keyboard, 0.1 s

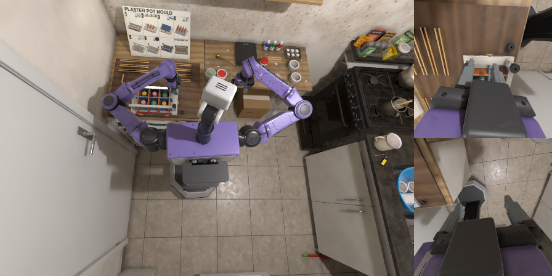R 286 964 582, 0 100 0, 100 0 6, 94. L -88 1055 608, 18 98 -2, -15 0 -99, 40. Base. Camera 1193, 9 96 27, 100 -10 0

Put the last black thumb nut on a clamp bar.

L> d8 f5 s21 q2 j2
